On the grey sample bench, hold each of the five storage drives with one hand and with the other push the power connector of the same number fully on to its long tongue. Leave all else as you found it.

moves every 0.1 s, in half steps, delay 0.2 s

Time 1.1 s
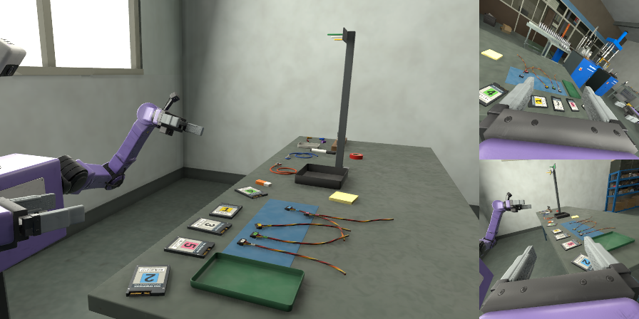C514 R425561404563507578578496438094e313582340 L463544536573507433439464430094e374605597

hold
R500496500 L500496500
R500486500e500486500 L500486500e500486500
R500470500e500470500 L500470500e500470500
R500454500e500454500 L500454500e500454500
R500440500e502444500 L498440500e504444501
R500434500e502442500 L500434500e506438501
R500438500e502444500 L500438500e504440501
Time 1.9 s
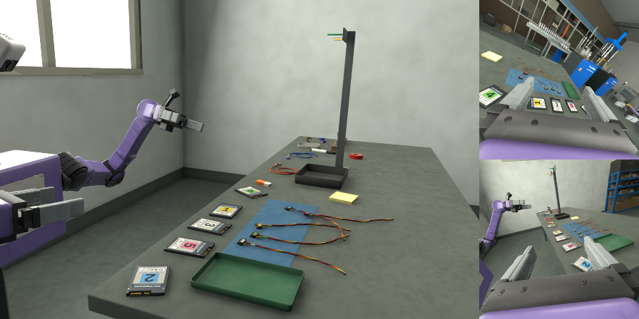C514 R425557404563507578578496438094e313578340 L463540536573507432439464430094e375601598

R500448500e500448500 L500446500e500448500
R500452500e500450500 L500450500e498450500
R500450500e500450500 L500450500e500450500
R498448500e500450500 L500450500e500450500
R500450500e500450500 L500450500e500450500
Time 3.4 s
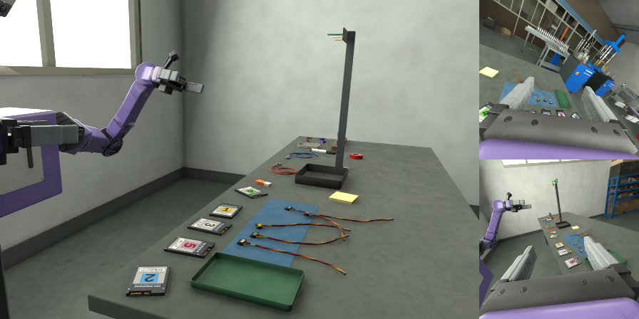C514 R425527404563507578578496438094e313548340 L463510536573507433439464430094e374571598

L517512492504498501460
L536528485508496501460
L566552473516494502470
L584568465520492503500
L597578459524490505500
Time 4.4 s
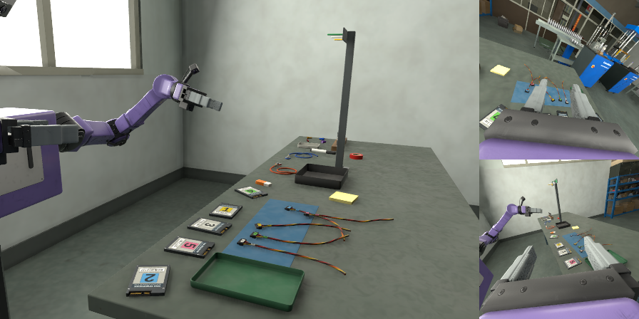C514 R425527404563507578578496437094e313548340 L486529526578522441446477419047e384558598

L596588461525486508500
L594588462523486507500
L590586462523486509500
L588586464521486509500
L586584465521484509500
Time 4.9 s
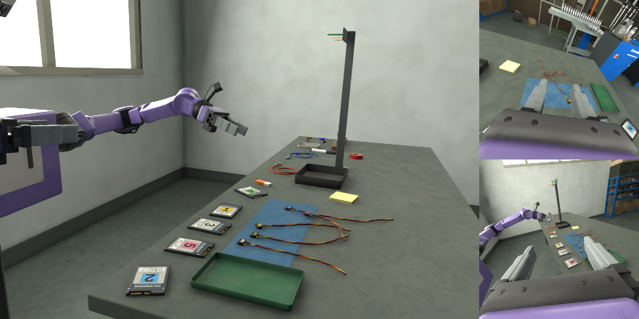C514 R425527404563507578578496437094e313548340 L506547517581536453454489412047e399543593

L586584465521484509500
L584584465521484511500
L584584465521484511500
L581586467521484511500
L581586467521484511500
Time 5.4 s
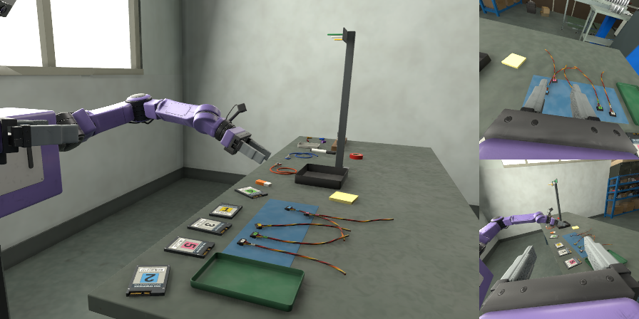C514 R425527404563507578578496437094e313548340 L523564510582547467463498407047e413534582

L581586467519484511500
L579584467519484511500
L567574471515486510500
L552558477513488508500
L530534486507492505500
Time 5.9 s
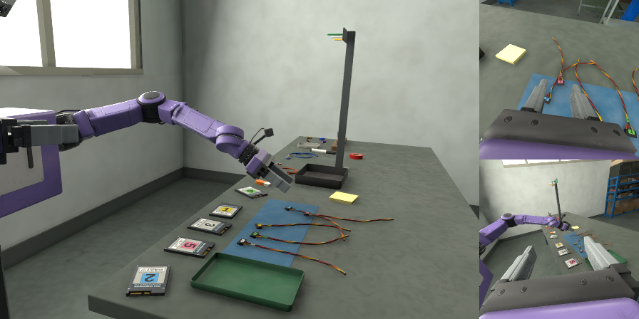C514 R425527404563507578578496437094e313548340 L542584502580558485474510404047e431534555

L515514494
hold
hold
hold
L500506498494500501487
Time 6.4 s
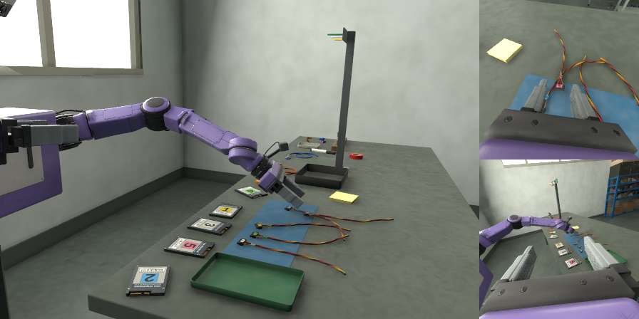C514 R425527404563507578578496438094e313548340 L547589500579561491478514403047e434536548

L503510496488500502500
L503518494479500505500
L505524493471502506500
L505528493469502508500
L505528493469502506500
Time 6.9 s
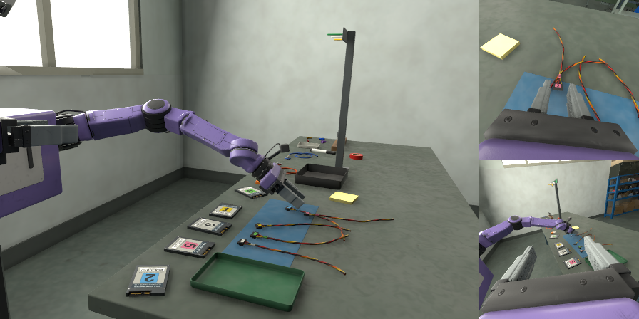C514 R425527404563507578578496438094e313548340 L547592499577562485478504403034e434539549

L503524494477500505500
L503518496
L500512498494500501500
L500508500
L503504506
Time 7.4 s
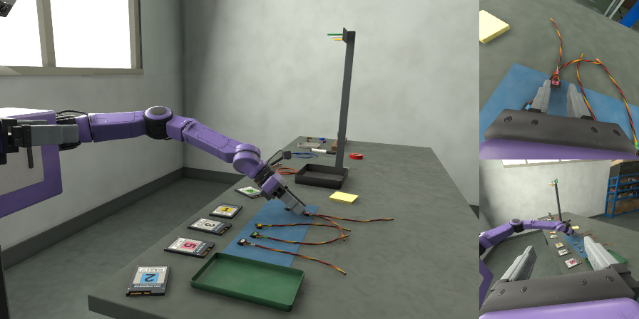C514 R425527404563507578578496438094e313548340 L548597498575561475477488403034e435544550

L507502509
L511500508
L514500502
L516500498
L517500496
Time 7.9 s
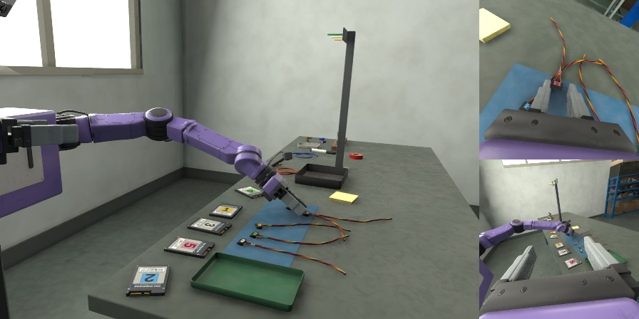C514 R425527404563507578578496438094e313548340 L550597499575561475477488403034e435545549

hold
hold
hold
hold
hold
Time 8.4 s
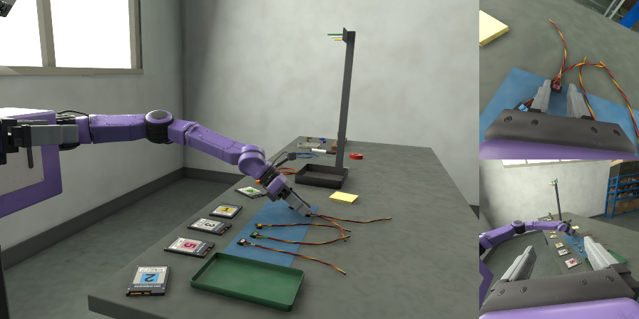C514 R425527404563507578578496438094e313548340 L552597498575561475477488403034e436546546

L501502504506510497504
L499502508513518496500
L499504510519526495500
L499502510519526495500
L503502505513518496500
L506500501506510497500
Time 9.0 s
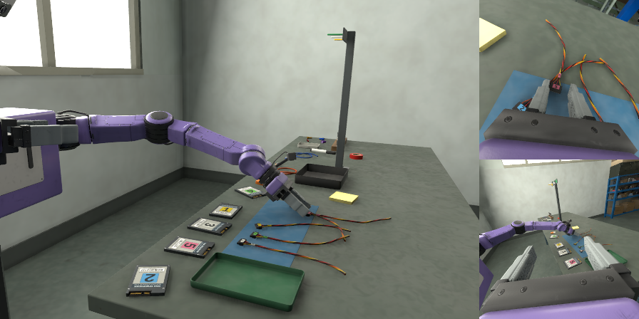C514 R425527404563507578578496438094e313548340 L552598500574561472467495406037e436548548

L507502495
L507500495
hold
hold
hold
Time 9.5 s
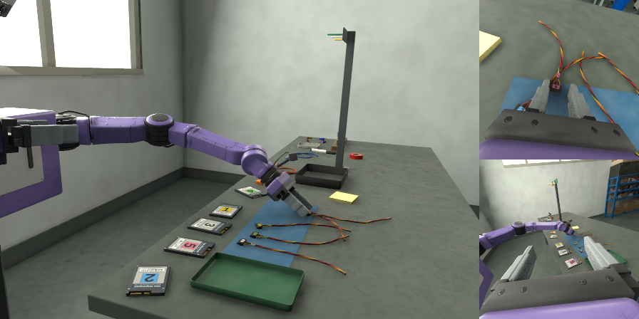C514 R425527404563507578578496438094e313548340 L553598499573561470461500408038e436549546

hold
R500500500500500500460 L500500500500500500462
R500500500500500500460
R500500500500500500464
hold
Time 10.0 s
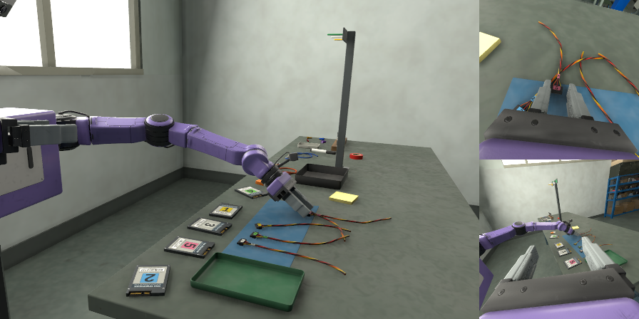C514 R425527404563507578578496438055e313548340 L553598499573561470461500408023e436549546

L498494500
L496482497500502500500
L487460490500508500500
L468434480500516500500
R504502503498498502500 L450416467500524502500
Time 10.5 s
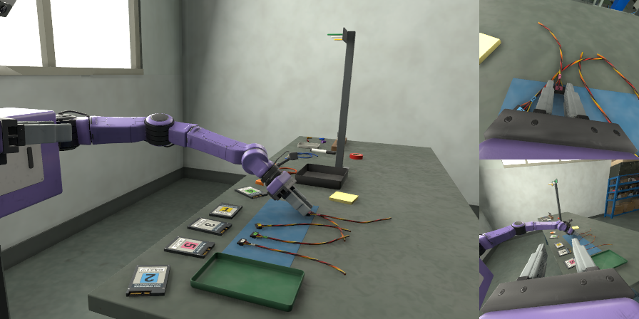C514 R425527404563507578578496438050e313547340 L553596499572561469460500408023e436548547

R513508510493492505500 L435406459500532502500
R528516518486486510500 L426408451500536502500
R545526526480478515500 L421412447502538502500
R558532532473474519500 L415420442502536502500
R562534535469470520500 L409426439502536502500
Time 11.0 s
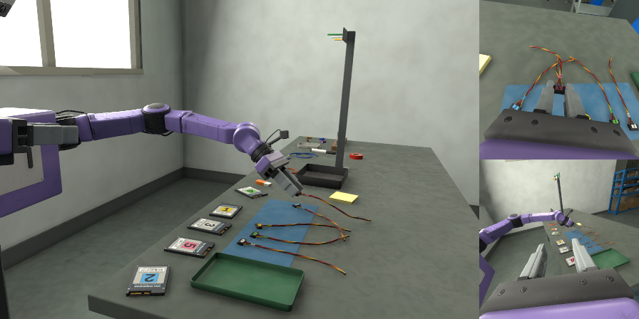C514 R429529406557515581582496443050e319540339 L540578491564562455442500418023e432540557

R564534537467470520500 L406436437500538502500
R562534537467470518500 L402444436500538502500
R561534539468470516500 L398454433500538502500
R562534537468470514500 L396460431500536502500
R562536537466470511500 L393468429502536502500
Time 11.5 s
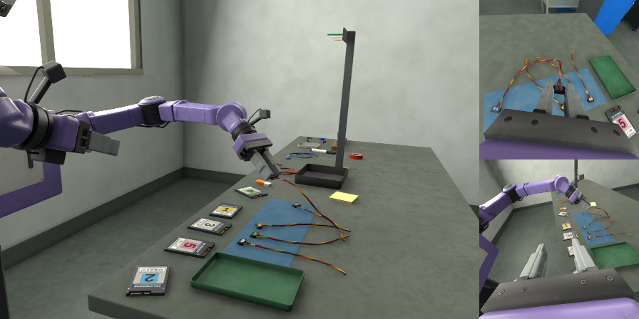C514 R441535413536538585592498462050e338523344 L522565479552563442425500434023e428535562

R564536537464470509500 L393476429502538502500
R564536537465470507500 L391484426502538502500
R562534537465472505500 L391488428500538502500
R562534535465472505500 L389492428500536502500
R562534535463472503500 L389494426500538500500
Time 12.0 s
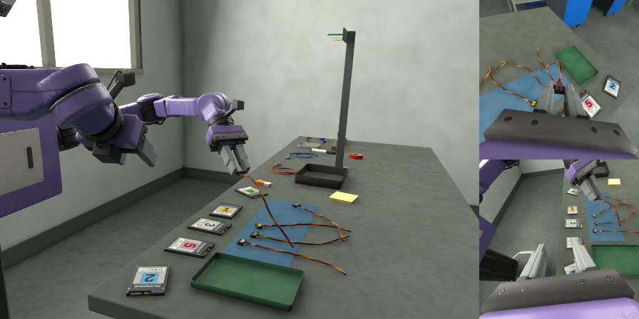C514 R455544422511563577599499487050e367513362 L498559463532564430409500458023e426533565

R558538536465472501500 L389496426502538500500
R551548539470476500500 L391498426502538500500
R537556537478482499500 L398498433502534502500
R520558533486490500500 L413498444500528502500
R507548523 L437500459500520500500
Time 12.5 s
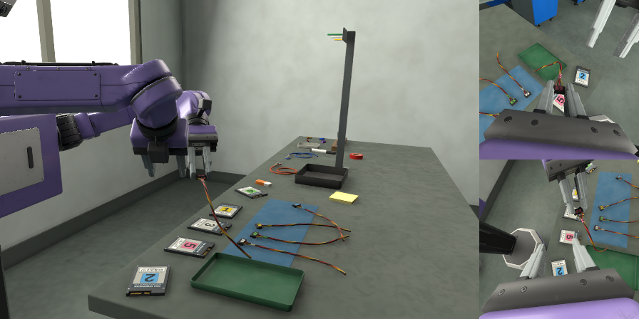C514 R467553430496579561600500506050e386516382 L475559448513565425401500483023e427532562

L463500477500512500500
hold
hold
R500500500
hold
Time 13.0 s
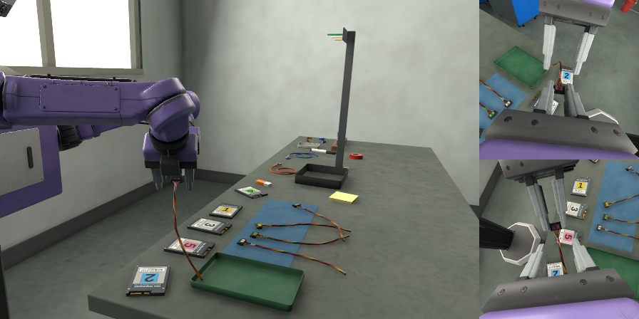C514 R468559433495581558600500508050e388517384 L467559443506565424400500493023e428532560

hold
R499504510504500499500
R497508522510498499500
R495514536514498500500
R494518542516496502500
R495518538514498502500
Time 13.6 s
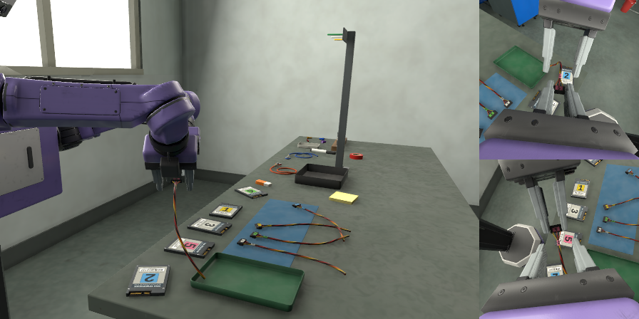C514 R467560435495578562600500509050e388518384 L467559443506565424400500492023e428532560

R496514528
hold
R499502506
R500500502
hold
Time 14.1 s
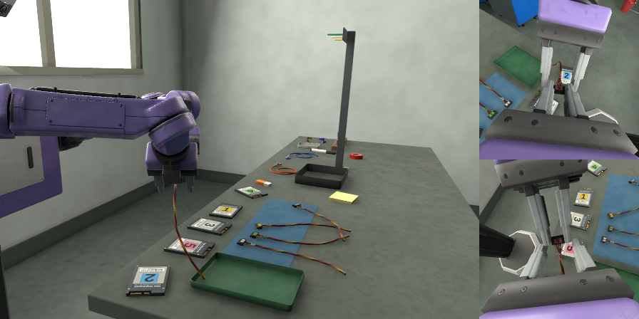C514 R467563441494575566600500510050e389519384 L467559443506565424400500492023e428532560

hold
R500500500500500500460
R500500500500500500460
R500500500500500500464
hold
hold
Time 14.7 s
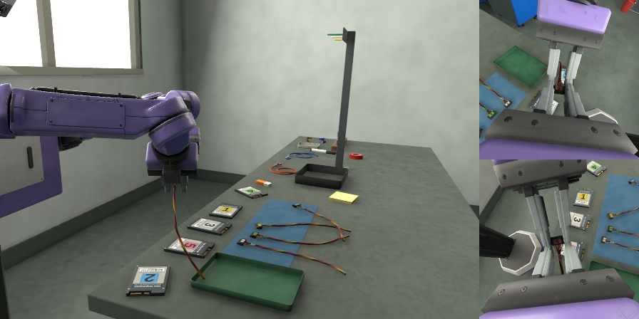C514 R467563441494575566600500509023e389519384 L467559443506565424400500493023e428532560

hold
L500498500500500500540
L500498500500500500540
L500500500500500500540
L500500500500500500530
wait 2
R503500492 L499496506
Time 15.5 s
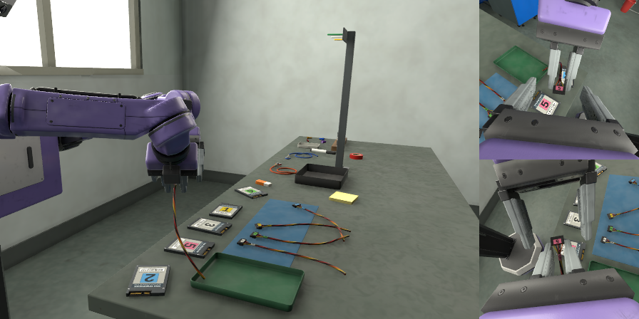C514 R467563441494575566600500510023e389519384 L467559443506565424400500493093e428532560

R507502477498502500500 L498488514
R511504461 L497486522502494500500
R514504454498504500500 L497494524504484501500
R514504459 L499512520508472501500
R508502475 L500528512510464501500
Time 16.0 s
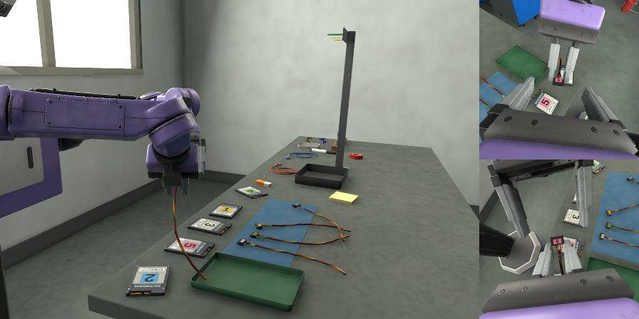C514 R468563436494575566600500509023e389521383 L467557446508566425401500489093e427531563

L499538506512460502500
R500500498 L499542504512458504500
L499544504512456504500
L500544502511456506500
L500544502511456506500
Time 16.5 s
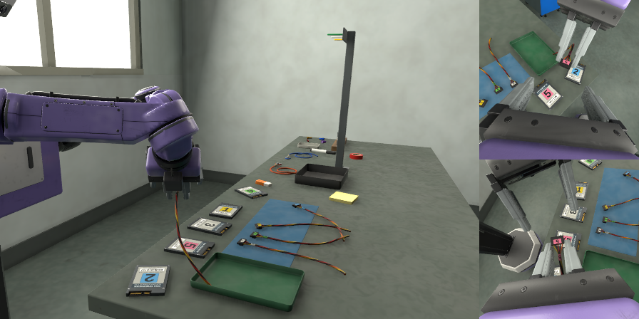C514 R469564433495575566600500508023e389521383 L467563448525571434406500465093e425527563

L500544502511456506500
L499544504511456506500
L500544502511456508500
L500544502509456509500
L500544502509456509500
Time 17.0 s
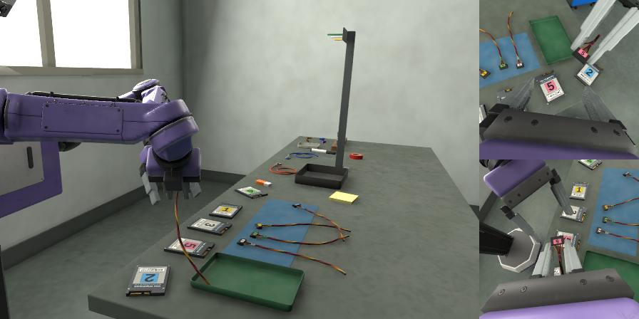C514 R469564433495575566600500508023e389521383 L467574448541577452424500435093e426521556

L500544502509456509500
L498544502509456509500
L498544502507456509500
L498544502507456511500
L500542502505460511500
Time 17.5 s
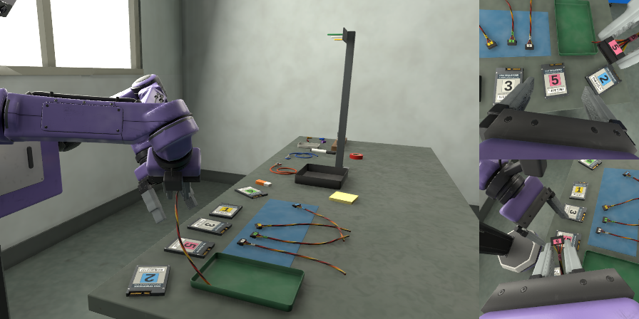C514 R469564433495575566600500508023e389521383 L466583448548583471449500414093e429518545

L500536502505466509500
L500524502503476506500
hold
hold
hold
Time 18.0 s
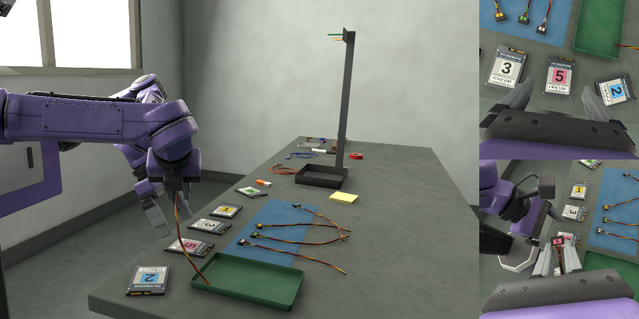C514 R469564433495575566600500508023e389521383 L467590449548587485470500405093e430518537

L502514498500500500492
L505528497
L507542495
L507544495
L505540497
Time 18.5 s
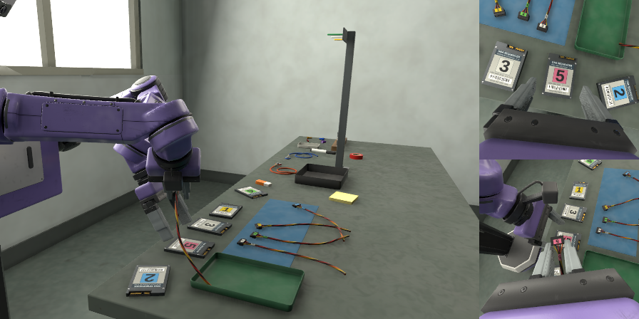C514 R469564433495575566600500508023e389521383 L467593449548587485470500405085e431519536

L502530500
L500516500
hold
hold
L500500500
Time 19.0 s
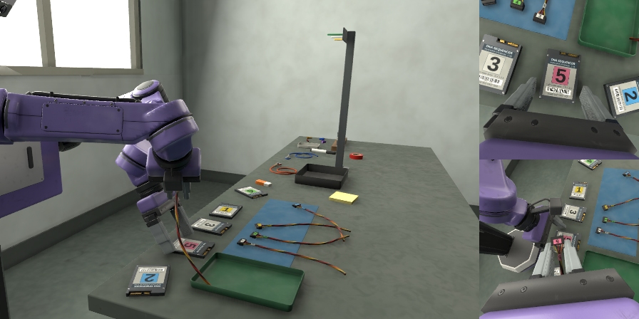C514 R469564433495575566600500508023e389521383 L468600448548587485470500404085e433522534

hold
L500500500500500500460
L500500500500500500460
L500500500500500500460
L500500500500500500490
L500498500500502500490
L500486500500502500490
L500474502500504500500
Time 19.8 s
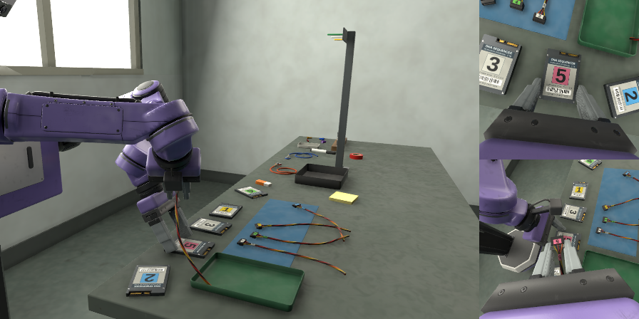C514 R469564433495575566600500508023e389521383 L468600448548587485470500405069e433522534

L501458506500512500500
L501452510500524500500
L502448514500534500500
L502448516500540500500
L504448517500542500500
